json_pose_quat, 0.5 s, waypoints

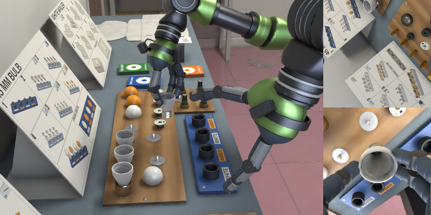R 547 -142 135, -2 -3 -100, -61 -79 4, 38, tips 0 -28 145, 12 27 146, -12 27 146. L 482 249 248, 62 -45 -65, -23 69 -69, 126, tips 0 75 145, 12 -74 147, -12 -74 147. Base. Camera 574 780 581, -1 -89 -46, -100 3 -2
{"right": {"position": [0.547, -0.142, 0.135], "rotation": [0.018, 0.946, -0.325, -0.004], "gripper": 0.038, "thumb": [0.000, -0.028, 0.145], "index": [0.012, 0.027, 0.146], "middle": [-0.012, 0.027, 0.146]}, "left": {"position": [0.482, 0.249, 0.248], "rotation": [0.266, -0.229, 0.879, -0.324], "gripper": 0.126, "thumb": [0.000, 0.075, 0.145], "index": [0.012, -0.074, 0.147], "middle": [-0.012, -0.074, 0.147]}, "base": [0.000, 0.000, 0.000]}

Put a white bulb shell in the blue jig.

{"right": {"position": [0.455, -0.139, 0.109], "rotation": [0.017, 0.949, -0.316, -0.005], "gripper": 0.023, "thumb": [0.000, -0.018, 0.142], "index": [0.012, 0.018, 0.144], "middle": [-0.012, 0.018, 0.144]}, "left": {"position": [0.483, 0.249, 0.248]}}
